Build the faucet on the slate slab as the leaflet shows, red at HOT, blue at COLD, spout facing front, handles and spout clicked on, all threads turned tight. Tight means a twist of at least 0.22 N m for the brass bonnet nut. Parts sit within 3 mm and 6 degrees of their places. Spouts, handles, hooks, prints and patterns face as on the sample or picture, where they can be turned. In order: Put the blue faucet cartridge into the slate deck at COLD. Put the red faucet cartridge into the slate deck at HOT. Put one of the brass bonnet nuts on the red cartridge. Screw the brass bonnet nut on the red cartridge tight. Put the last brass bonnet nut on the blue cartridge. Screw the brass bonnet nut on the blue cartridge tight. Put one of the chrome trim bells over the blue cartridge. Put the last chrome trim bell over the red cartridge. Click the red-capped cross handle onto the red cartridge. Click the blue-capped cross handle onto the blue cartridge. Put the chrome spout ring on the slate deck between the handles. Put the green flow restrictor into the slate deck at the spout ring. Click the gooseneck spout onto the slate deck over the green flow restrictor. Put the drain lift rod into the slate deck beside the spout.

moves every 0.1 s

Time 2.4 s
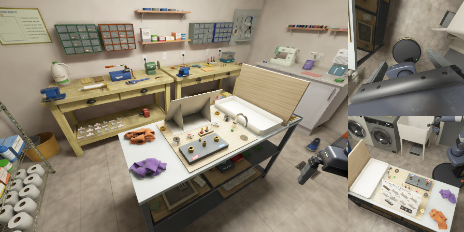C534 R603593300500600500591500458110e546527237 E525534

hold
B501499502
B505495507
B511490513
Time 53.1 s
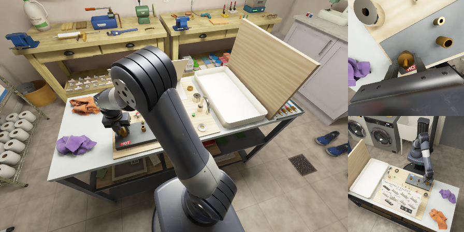C551 R433650343500600500600500501041e485537303 E483552

R500500500500560500500
R500500500501560500500
R501500500501561500500
R501499500500560500500
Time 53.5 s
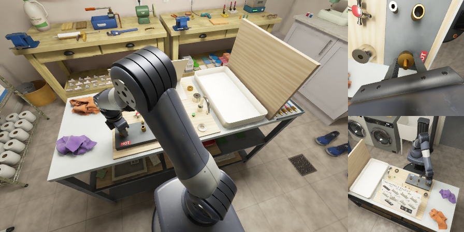C551 R433650343500600501564500423041e485537303 E483552

R501499500500560501500
R501499500500561501500
R501499500500560500500
R501499500500556500500
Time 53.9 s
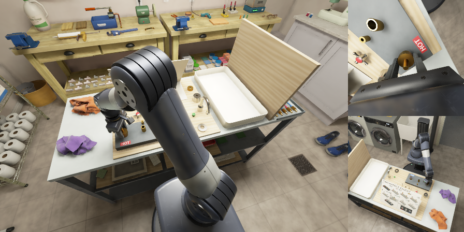C551 R433650343500600500480500402041e485537303 E483552

R501499500500535500500
hold
hold
hold
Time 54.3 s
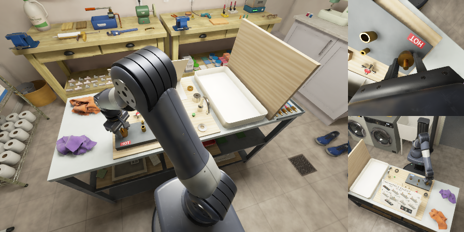C551 R433650343500600500460500408041e485537303 E483552

R501499500500491500510
R501499500500480500509
R501500500500465500500
R501500499500451500500
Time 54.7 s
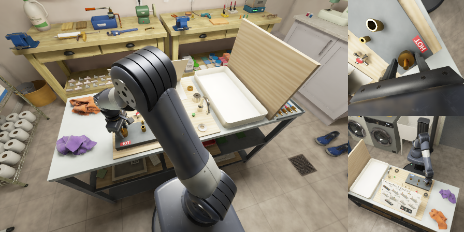C551 R433650343500600500498500400050e485537303 E483552

R501499499500444500500
R501499499500443500500
R501499500500443501500
R501500500500443501500
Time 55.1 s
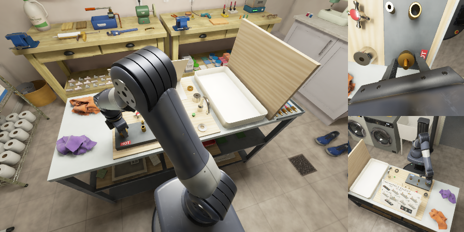C551 R433650343499600500574501433050e485537303 E483552

R502499500500444500500
R501499500500443500500
R501499500500442500500
R501500500500443500500
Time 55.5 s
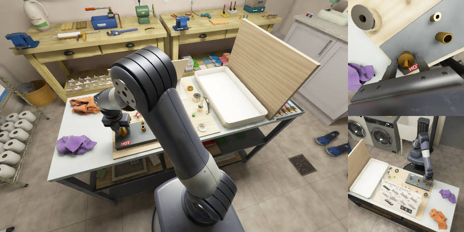C551 R433650343499600500600501500050e485537303 E483552

R501500499500443500500
R501499499500443500500
R501499500500443500500
R501499500500444500500
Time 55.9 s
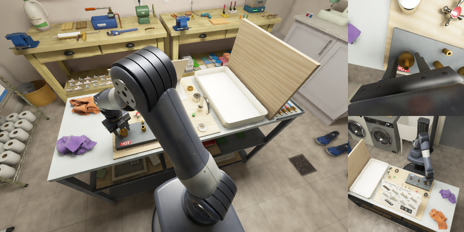C551 R433650343499600500566500575050e485537303 E483552

R502499500500443500500
R502499499500443500500
R501499500500443500500
R501500500500443500500
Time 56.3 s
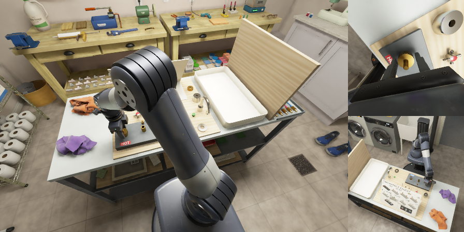C551 R433650343500600500477500597050e485537303 E483552

R501500500500443500500
R501499499500446500500
R501499499500459500500
R501499500500476500487
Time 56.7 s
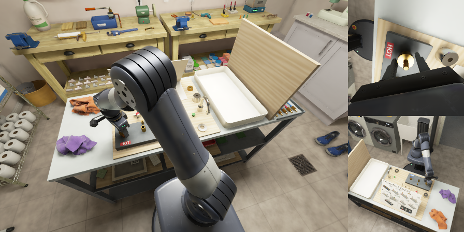C551 R433650343500600500423500564050e485537303 E483552

R501499500500489501500
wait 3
R501499500501500500496
hold
hold
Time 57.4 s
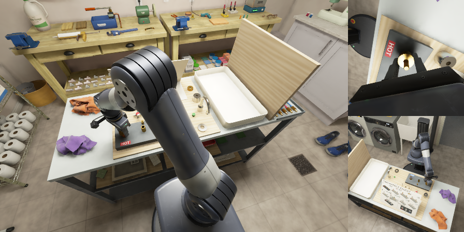C551 R433650343500600500417500556040e485537303 E483552

R501499500500524500500
R501499500500547500500
R501500500500556500500
R501500500500557500500
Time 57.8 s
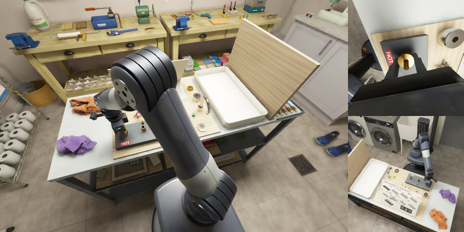C551 R433650343500600500468500595040e485537303 E483552

R501500500500557500500
R501500500500556500500
R501500500500557500500
R501500500500557500500
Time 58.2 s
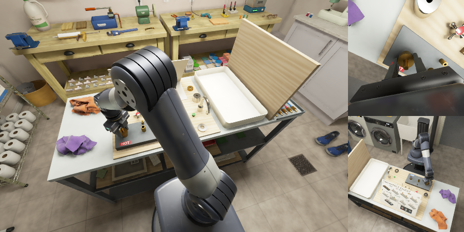C551 R433650343499600500550500587040e485537303 E483552

R501499500500556500500
R501500500500557500500
R501500500500557500500
R501500500500557500500
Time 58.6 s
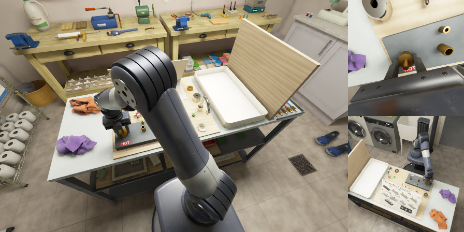C551 R433650343499600500595501531040e485537303 E483552

R501500499500557500500
R501499499500557500500
R500499499500557500500
R500500500500555500500
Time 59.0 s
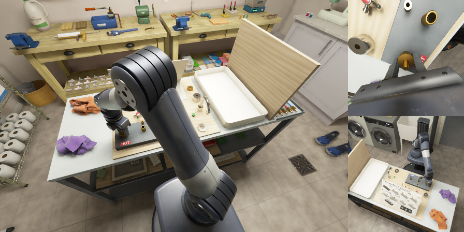C551 R433650343499600500581501441040e485537303 E483552

R500499500500547500500
R500499500500537500500
R500499500500526500500
R500499500500518500500
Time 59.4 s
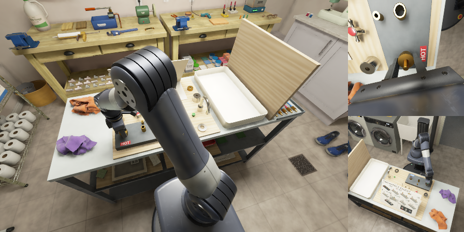C551 R433650343500600500542501409040e485537303 E483552

R500499500500515500500
R500499500500514500500
R500499500500513500500
R500499500500513500500
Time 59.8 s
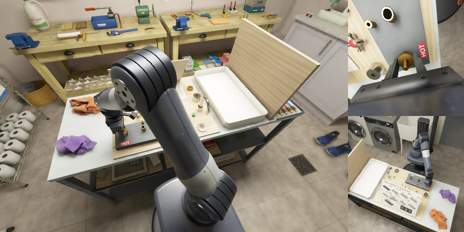C551 R433650343500600500523500403040e485537303 E483552

R500499500500514500500
R500499500500514501500
R500499500500514501500
R500499500500514500500
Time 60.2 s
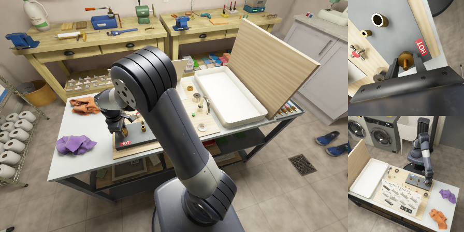C551 R433650343500600500502500400040e485537303 E483552

R500499500500514500500
R500499500500513501500
R501499500500500500500
hold
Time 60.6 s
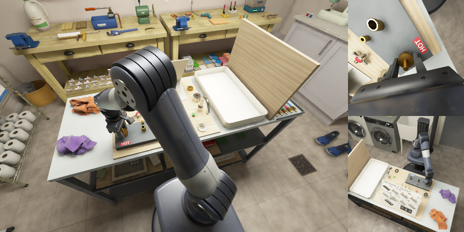C551 R433650343500600500494500400040e485537303 E483552

hold
hold
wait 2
R501499500500504500500
R501499500500507500500
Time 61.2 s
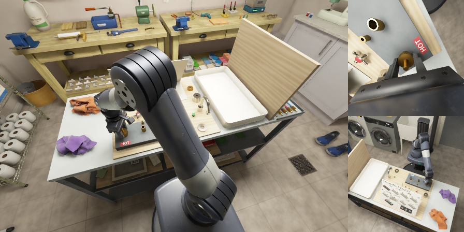C551 R433650343500600500492500400040e485537303 E483552

R501499500500505500500
hold
hold
R501499500500504500500
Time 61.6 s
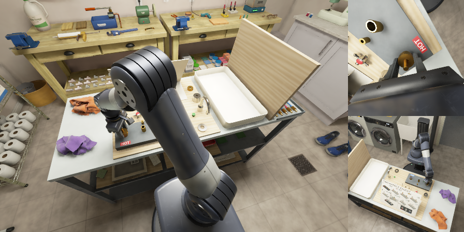C551 R433650343500600500487500401040e485537303 E483552

R501499500500507500500
R501499500500505500500
R501499500500502500500
hold
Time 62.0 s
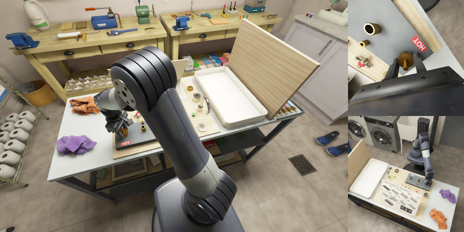C551 R433650343500600500481500402040e485537303 E483552

hold
R501499500500504500500
R501499500500507500500
R501499500500506500500
